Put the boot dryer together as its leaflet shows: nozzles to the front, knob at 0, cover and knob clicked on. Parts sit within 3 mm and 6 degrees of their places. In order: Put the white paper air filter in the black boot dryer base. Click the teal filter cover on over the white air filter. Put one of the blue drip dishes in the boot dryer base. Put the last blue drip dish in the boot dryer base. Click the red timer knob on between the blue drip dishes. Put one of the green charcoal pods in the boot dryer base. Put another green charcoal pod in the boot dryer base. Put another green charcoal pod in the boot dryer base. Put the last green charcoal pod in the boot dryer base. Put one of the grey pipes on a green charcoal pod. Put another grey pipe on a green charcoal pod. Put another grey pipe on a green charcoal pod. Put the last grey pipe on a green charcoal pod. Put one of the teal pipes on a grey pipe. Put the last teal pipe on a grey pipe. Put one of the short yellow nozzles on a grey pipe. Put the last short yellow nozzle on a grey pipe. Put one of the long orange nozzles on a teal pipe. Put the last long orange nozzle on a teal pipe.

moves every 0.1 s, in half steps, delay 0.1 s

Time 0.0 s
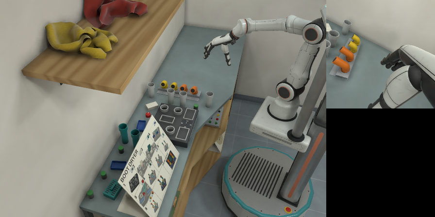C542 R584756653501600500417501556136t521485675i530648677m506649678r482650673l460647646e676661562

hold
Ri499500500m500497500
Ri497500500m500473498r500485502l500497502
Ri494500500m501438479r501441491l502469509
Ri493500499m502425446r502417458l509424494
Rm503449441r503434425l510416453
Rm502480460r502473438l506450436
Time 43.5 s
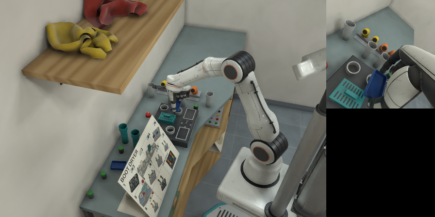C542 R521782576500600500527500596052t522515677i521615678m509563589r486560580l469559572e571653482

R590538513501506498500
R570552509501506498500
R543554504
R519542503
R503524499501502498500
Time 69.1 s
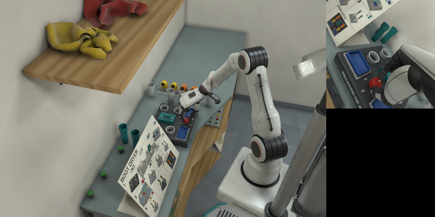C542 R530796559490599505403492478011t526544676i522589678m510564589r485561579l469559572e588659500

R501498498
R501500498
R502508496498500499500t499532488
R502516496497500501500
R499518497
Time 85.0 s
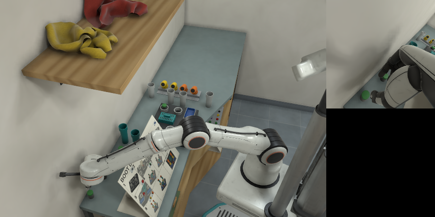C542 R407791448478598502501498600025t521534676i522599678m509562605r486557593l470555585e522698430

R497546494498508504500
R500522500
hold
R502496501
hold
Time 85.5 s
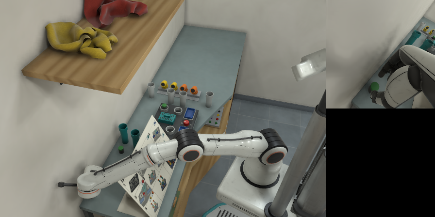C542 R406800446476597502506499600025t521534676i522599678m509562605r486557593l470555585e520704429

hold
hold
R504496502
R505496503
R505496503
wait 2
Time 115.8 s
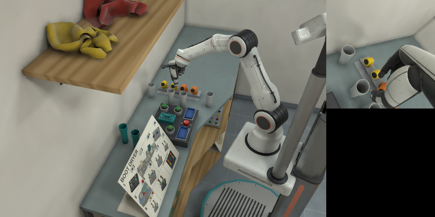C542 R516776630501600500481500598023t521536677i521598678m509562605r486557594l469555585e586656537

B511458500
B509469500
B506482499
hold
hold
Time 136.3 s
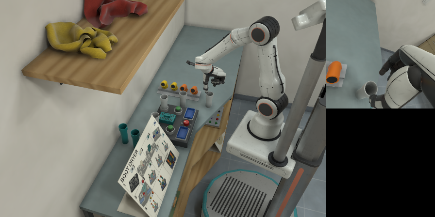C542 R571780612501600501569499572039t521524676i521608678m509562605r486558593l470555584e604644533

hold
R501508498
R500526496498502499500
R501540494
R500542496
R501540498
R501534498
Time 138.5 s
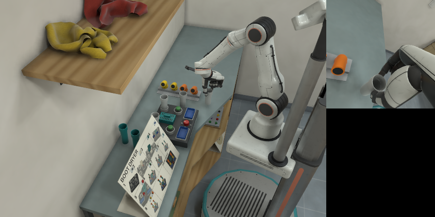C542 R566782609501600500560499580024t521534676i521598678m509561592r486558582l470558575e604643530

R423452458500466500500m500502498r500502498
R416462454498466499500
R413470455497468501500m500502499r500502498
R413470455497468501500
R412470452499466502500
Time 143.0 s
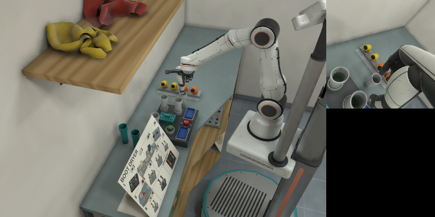C542 R525770602501600499493501600039t521525676i521609678m509562605r486557594l470556583e601644528

R521546565504496502500
R516544540
R509534518504498502500
R504518505
hold
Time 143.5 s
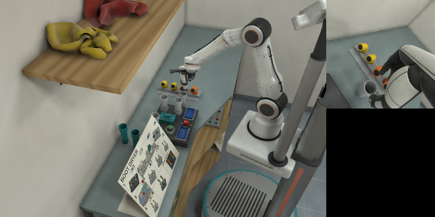C542 R528781614500600499489501599039t521524676i521609678m509562606r486557594l470555584e596647535

hold
hold
hold
R501516498501500498500
R499532497
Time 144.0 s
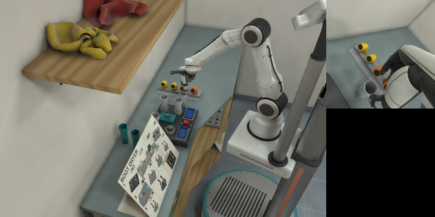C542 R529781614500600500489500599039t521524676i521609678m509562606r486557594l470555584e596647535

R499540497
R501538498500502500500
R504536497
R503528499t500503500i500498500
R503516499t500509500i500492500
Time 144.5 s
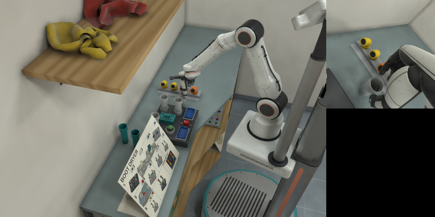C542 R528791614501600500490500600039t521524676i521609678m509562606r486557594l470555584e591650539

R503506499t500512500i500489500
Rt500510500i500489500
R501500498t500501500i500498500
Rt501507498i501493498m500500497r500500497l500501498
Rt502514497i502486497m500499495r500500496l501500496
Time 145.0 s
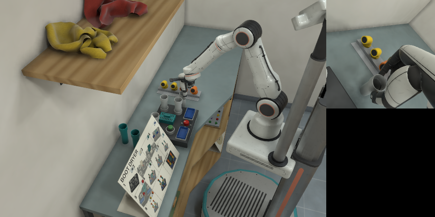C542 R528794614501600500490500600026t521533676i521600678m509562605r486557594l470555584e589651540

Rt502517496i502484496m500500495r500500496l501501496
Rt502517496i502483496m500500495r500500496l501501496
R503496499m500500496r499500496l501501497
R500478496m500500496r499500496l500501497
R496456491t501517497m500500496r500501496l500501497
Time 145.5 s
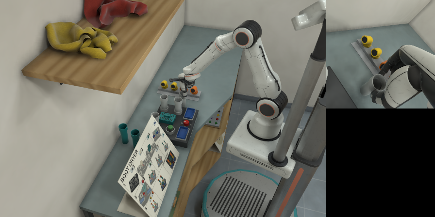C542 R528793614501600500490500600024t521535676i522599677m509561597r486557587l470557578e590651539

R489430483500498500500m500500496r500501496l500501497
R484412474m500500496r500501496l500501497
R482402468500498500500
R482400466t502517496m500501497r499502498l500501498
R479398462498498499500
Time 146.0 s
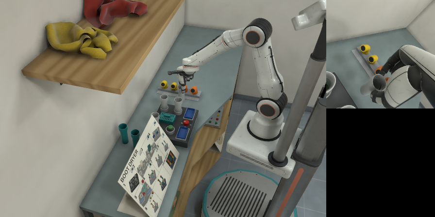C542 R525772608501600501489499599024t521535676i522599677m509562591r486558581l469559573e601644528

R479400458498496499500m500502498r500502498
R477404452498496499500
R475408444498496499500
R473436430496494498500
R471464416496492498500
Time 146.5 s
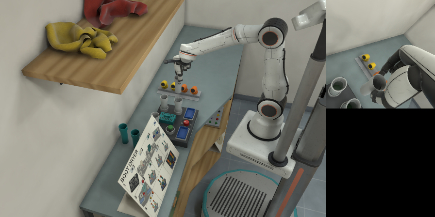C542 R519749597501600502487498599025t521535676i522599677m509564589r486560580l469559572e610640520

R473502405498492499500
R475530404498492499500
R480550404496492498500
R483558410496492500500
R485562411497488501500
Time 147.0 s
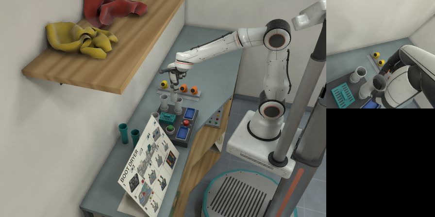C542 R511752570502600502480499598025t521535676i522599677m509564589r486560579l469559572e610640515

R483560410497486501500
R484554413497484501500
R483546419497482501500
R490536436497486501500
R492522458497490501500
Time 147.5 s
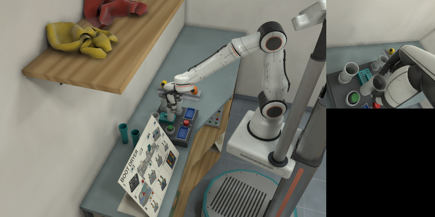C542 R506765549501600502468499595025t521535676i522599677m509564589r486560579l469559572e605641513

R499512479
R501504494
hold
hold
hold
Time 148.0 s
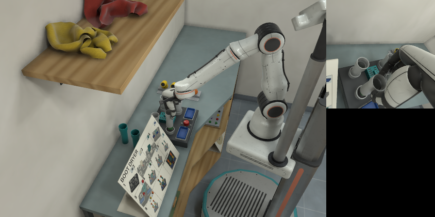C542 R505769543501600501463499593025t521535676i522599677m509564589r486560579l469559572e603642512

hold
R504498502
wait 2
R502498501
hold
R502500501
R505508503
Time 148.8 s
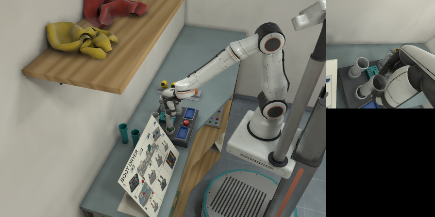C542 R505769544501600501463500593025t521535676i522599677m509564589r486560579l469559572e603641512

R509516505497500501500
R507520504
R504524502
R502528501
R502532501
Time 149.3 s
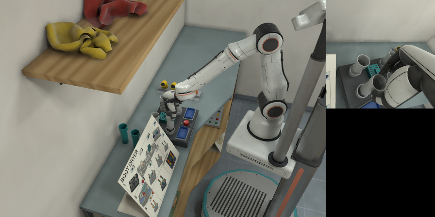C542 R506773544501600500463501593025t521535676i522599677m509564589r486560579l469559572e601642512

R504532502
R504530502
R504516502
R502504501
hold
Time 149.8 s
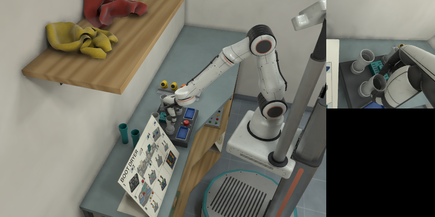C542 R506781544501600500463501593025t521535676i522599677m509564589r486560579l469559572e596644513

hold
Rt502513497i501488497
Rt500504499i500496499
Rt500499500i500501500
Rt500499500
Rt500498500i500501500
Rt500498500i500502500
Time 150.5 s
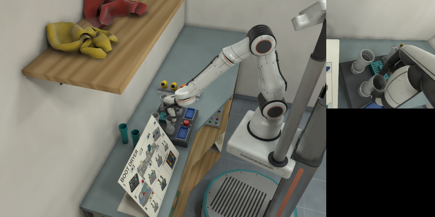C542 R506781544501600500463501593029t521532676i522602677m509564589r486560579l469559572e596644513

Rt500497500i500503500
Rt500498500
R502494501t500496500i500502500m500498507r500500504l501498505
R502478501t500496500i500502500m500499508r500498505l500498504
R499460497i500502500m500500508r499500507l501497508
R488446480m500500509r499499506
R472438463m500499508r500500505l500500504
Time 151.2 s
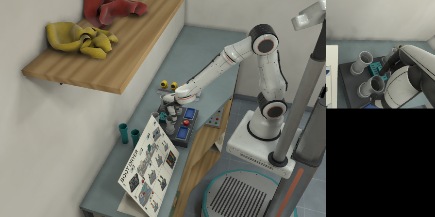C542 R505776544500600500464500593036t521527676i522606678m509563598r486559587l469556579e600642512

R459430452501502498500l500500503
R453426447m500500502r500500503
R447426446498502499500l501500502
R443428448498504499500t500498500i500503500r500499502l501500502
R437428452498510499500
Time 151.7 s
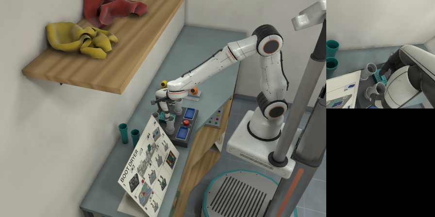C542 R493757530501600500465500594036t521527676i522606678m509562605r486559592l470556584e598643509

R429434459500516500500r500499501
R418446471500518500500r500499501
R413464482500518500500
R426516500498516499500
R440564512500514500500
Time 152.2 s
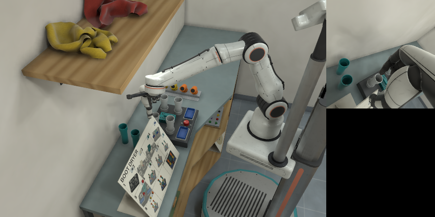C542 R472743522501600501480499598039t521525676i522609678m509562605r486557594l470556585e579652504

R453592516499510502500
R461596511501508503500
R468592506501506503500
R470588502501504503500
R478568504
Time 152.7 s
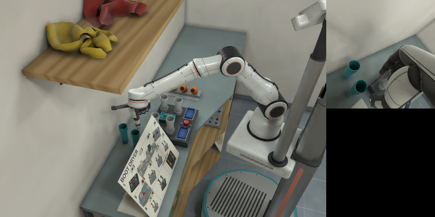C542 R460767524502600501489500599039t521525676i522609678m509562605r486557594l470556585e562666503

R487546503501502503500
R495522502
hold
R502498501499500502500
hold
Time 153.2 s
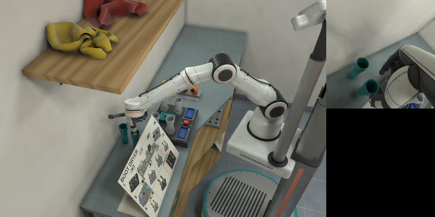C542 R457776524501600501490499599039t521525676i522609678m509562605r486557594l470556585e559670503

R504500502
R504512502499500502500
R504526502
R502534501
R503534499
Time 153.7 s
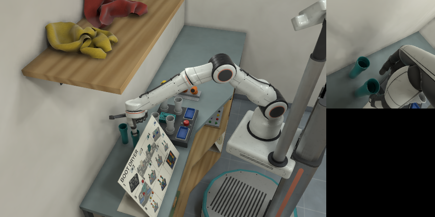C542 R457780525501600500490500599039t521525676i522609678m509562605r486557594l470556585e557671503

R503532499
R504526500t500503500i500498500
R504516502t500509500i500493500
Rt500512500i500489500
R502500501t500510500i500489500
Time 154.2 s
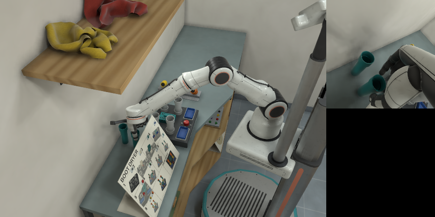C542 R457787524501600500490500599031t521531676i522604678m509562605r486557594l470556585e556674502

Rt500503500i500497500
Rt501504499i501496499m500500499r500500499l500500499
Rt501511498i501489498m500500496r500500496l501500496
Rt502517496i502483496m500500495r500500496
Rt501517496m500500495r500500496l501501496
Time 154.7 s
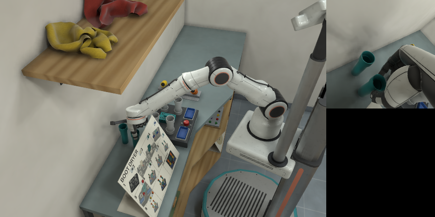C542 R457787524501600500490500599024t522535676i522599678m509562601r486557590l470556582e556674502

R504496500t501519496i502483496m500500496r500500496l501501496
R504480502m500500496r500501496
R504460502m500500496r500501496l500501497
R508434506499498502500t502518496m500500496r500501496l500501497
R514416512500496500500m500500496r500501496l500501497
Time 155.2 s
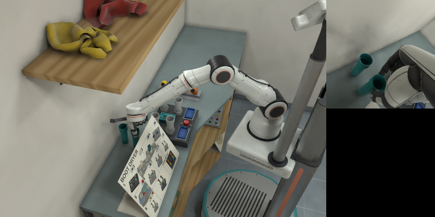C542 R457780525500600500489500599024t521536676i522599678m509562594r486558584l470557576e559670503

R523406521500496500500m500500496r499501497l500501497
R530406529500496500500
R539408538500496500500m500502498r499502498l500501498
R545414543
R549422545501496498500
